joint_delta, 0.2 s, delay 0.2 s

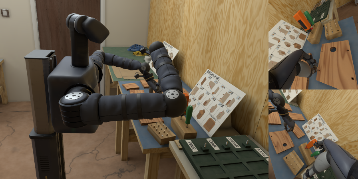R joints 98 10 -68 104 74 -88 53, 444 101 303, 0 0 -100, 77 64 0, 96, tips 15 -12 123, 21 106 124, 4 106 125, -13 107 122, -28 104 102. L joints -18 86 10 110 102 -50 -30, 447 385 79, 0 -1 -100, -74 67 -1, 0, tips 15 -40 124, 24 -55 126, 6 -53 126, -10 -41 63, -21 -39 57. Torso joints 634. Base. Camera 209 -950 723, 7 92 -39, 100 -5 6

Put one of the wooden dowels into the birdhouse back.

R501499500498501499500500t500500500i500500500m500500500r500500500l500500500 L471424601404428432540500t500498499i499501499m500501499r500500500l500500500 T499 B500500500
